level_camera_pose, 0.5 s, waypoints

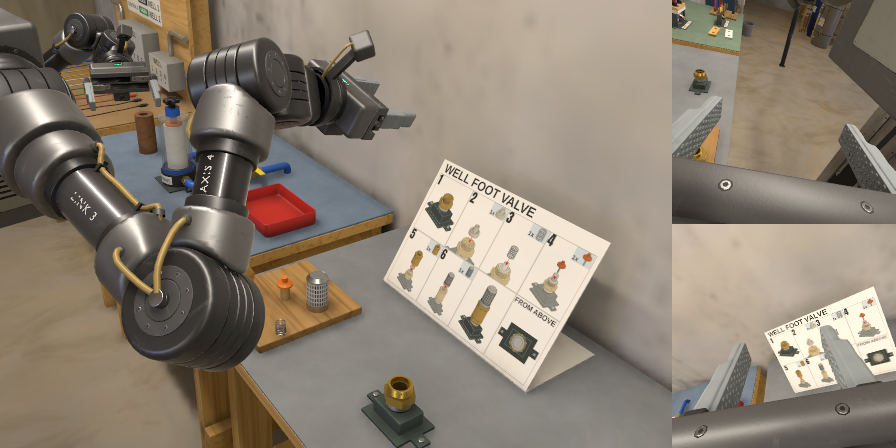R 75 284 858, 66 27 70, 62 33 -72, 66. L -403 412 1229, 35 22 -91, -93 -4 -36, 110. Camera 1601, 1 48 88, 100 -2 0
R519571464566527570562533428066 L399603557535522409407496464110

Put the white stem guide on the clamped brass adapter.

R517606489538546580546566441064 L400603557
